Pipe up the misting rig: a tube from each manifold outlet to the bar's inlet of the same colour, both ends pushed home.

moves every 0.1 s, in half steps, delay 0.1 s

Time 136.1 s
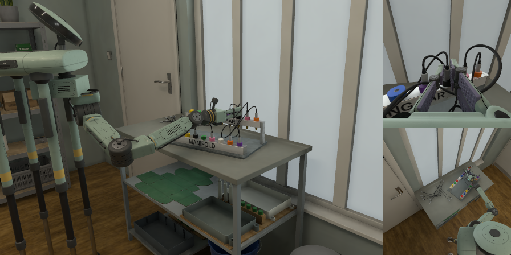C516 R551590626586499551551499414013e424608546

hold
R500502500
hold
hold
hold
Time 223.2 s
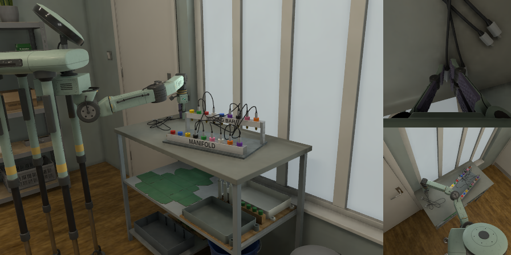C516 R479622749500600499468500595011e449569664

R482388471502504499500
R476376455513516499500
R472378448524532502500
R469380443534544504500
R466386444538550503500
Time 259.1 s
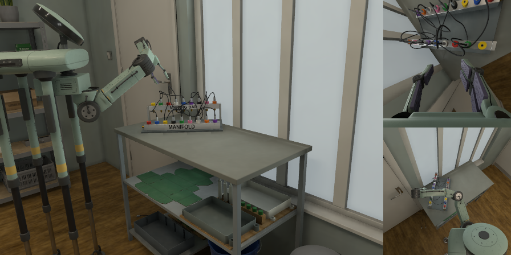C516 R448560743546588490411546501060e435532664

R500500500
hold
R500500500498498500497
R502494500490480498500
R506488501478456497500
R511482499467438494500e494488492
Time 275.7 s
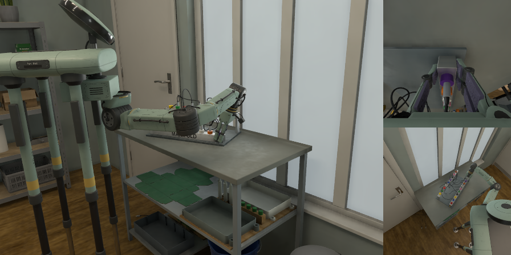C516 R530620621468593518453501412035e491578543

R500494502501498494500
R502492492
R502490482501500496500
R505488472
R505488462501502496500
R508488452501504496500
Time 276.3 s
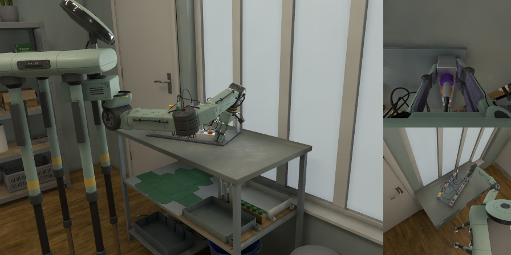C516 R530620621469593518452501412035e491578542

R511488445
R514490442499502498500e479490470
R515490438499502496500
R516490436497502495500
R519492432497502495500
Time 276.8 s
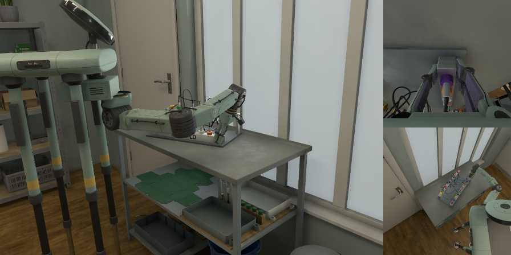C516 R529620615469593521449502414036e487579536

R518492434497502495500e478484472
R519492432e475476469
R517492430496502493500e476472471
R519494432496502493500e474474471
R517494438e481480479
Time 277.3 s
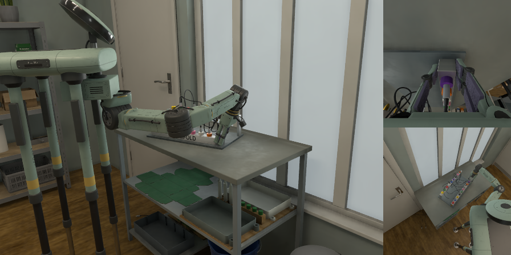C516 R530620608470593522446502416036e484577532

R517494440495500495500e481488479
R515494448e482490481
hold
hold
hold
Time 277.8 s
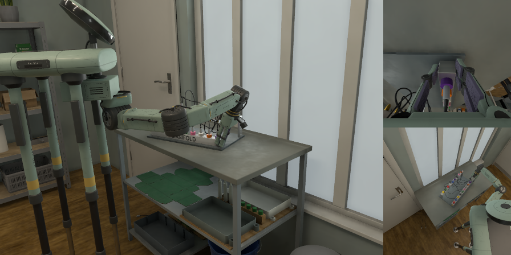C516 R531620603470593523444503417036e481575530

hold
hold
hold
hold
R507496489
R504498501
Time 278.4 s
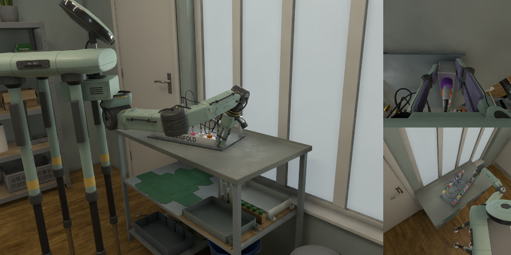C516 R531620602471593522444502417035e481575530

R501498513
R497498520497498495520
R497500520
hold
hold
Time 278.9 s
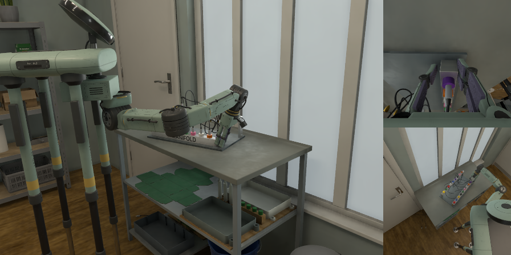C516 R531619604472594520444502417047e482575530

hold
hold
R502496500
R507482498
R512462493
R520438486e502462509
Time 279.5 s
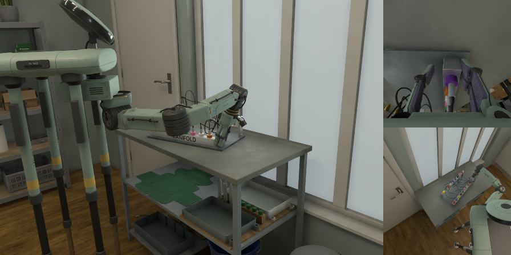C516 R531618605472594520445502417056e483574531

R523420483e502438515
R525416481e500426518
R523424483e500442518
R513456491e503472513
R503486497e501492504
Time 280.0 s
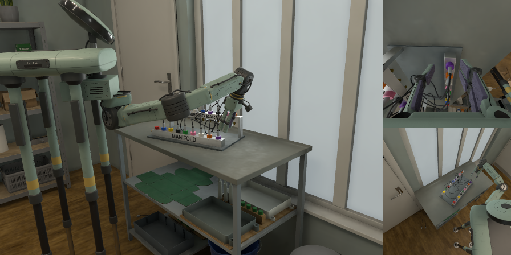C516 R537599601472594521445502417056e483560535

hold
hold
R500500500
hold
hold
R500502500
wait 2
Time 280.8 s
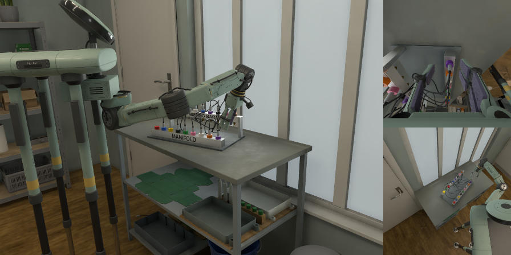C516 R537597600472594521445502417056e483559535

hold
R508472483491500485500
R519442465480500470500e473442493
R524416452471500458500e459420492
R528406445467502451460e450414492
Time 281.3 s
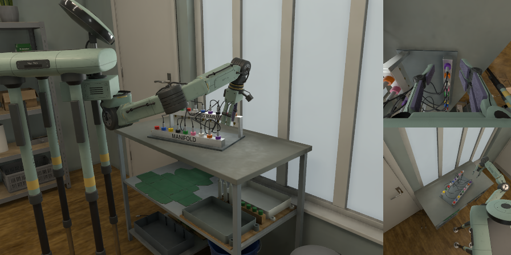C516 R540590595486598512445502416056e480554535

R529396439462502443460e442416492
R530394437461500441460e450442488
R532394436458500438460e461472482
R533394432456502436460e464484479
R531404433458502436467e467496475
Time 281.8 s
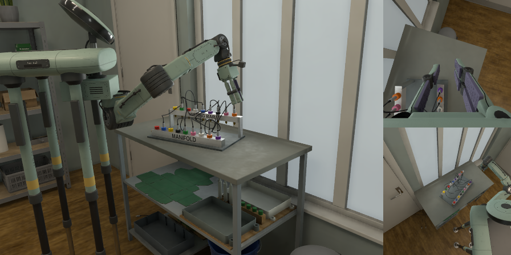C516 R548562579537590477445501416028e467537531

R530416435458502438500e473510469
R529442441462502443500e477522468
R528460443464502446500e472522464
R522484452470502455500e482536465
R518498461474502463500e489540469
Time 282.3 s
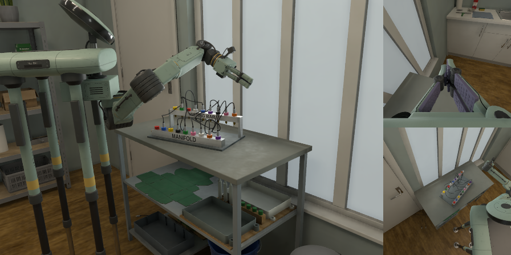C516 R555545563574546451444500417000e459540523

R512504478485500478500
hold
hold
hold
hold
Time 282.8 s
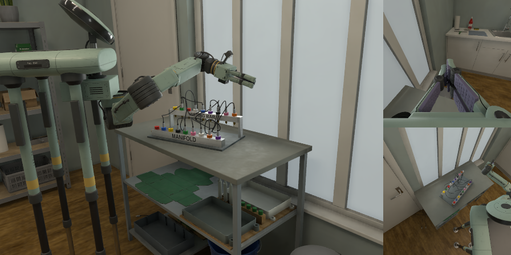C516 R557545559579531447444500417000e457545519

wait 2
B498502500
B496506500
B494509500
B493512500
B491514500
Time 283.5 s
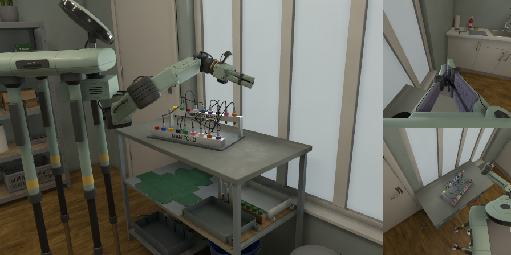C516 R555545561579532447444500417000e456545521

B489517500
B487520500
B485523500
B484525500
R500500500 B482528499
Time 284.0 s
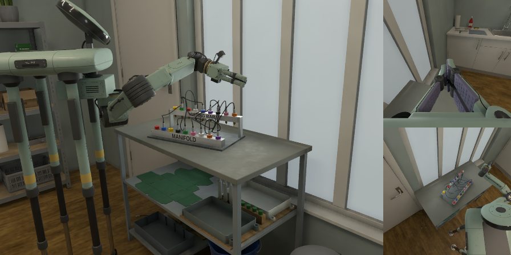C516 R549545570579532447444500417000e450545530

B481529499
B479532500
B478534500
B477537500
B476537500
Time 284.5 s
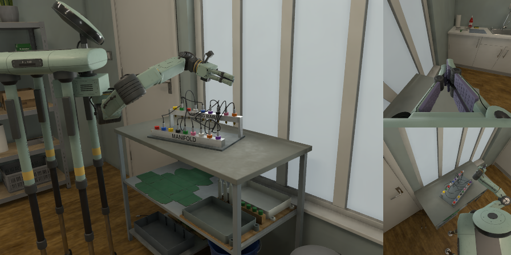C516 R537545586579532447444500417000e438545546

B475539500
B473541500
B472542500
B472543500
B472545500
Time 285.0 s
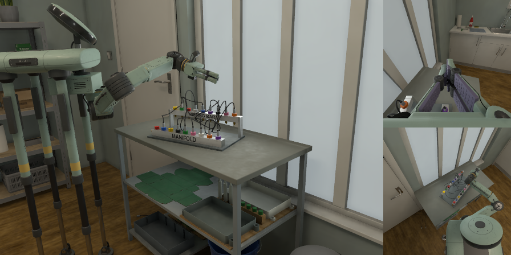C516 R522545606579532447444500417000e423545566

B471545500
B470546500
B470546499
B470547499
B470546500
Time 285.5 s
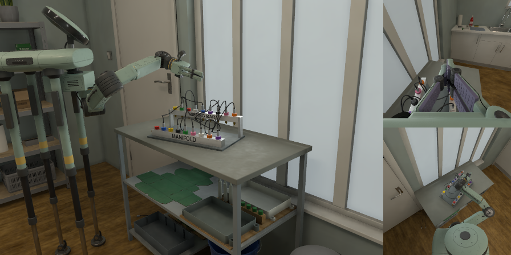C516 R504545632579532447444500417000e403545595

B470546500
B470547500
B470546500
B470546500
B472544500
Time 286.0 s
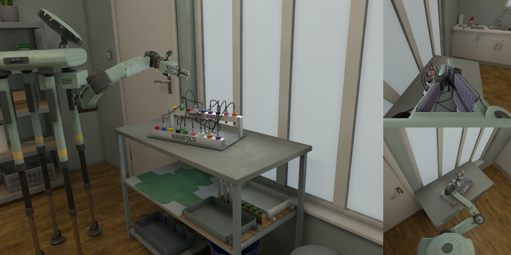C516 R488545653579532447444500417000e389545614

B473543500
B473542500
B474540499
B475539499
B476537500
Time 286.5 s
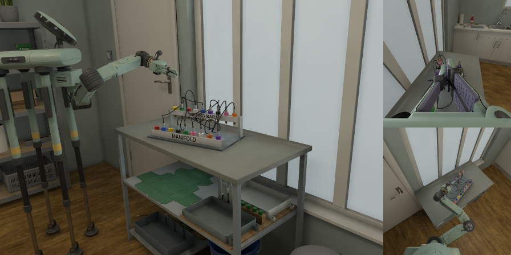C516 R471545677579532447444500417000e370545640

B477536500
B478534500
B479531500
B481529500
B483527500
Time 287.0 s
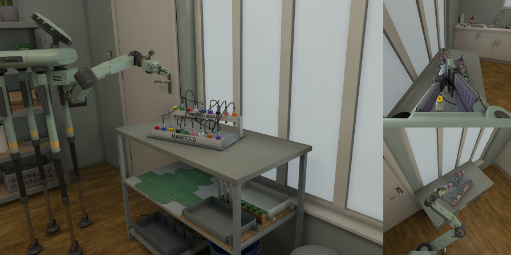C516 R460545693578532447444500417000e360545654

B484525500
B486522500
B488519500
B489517500
B491513500
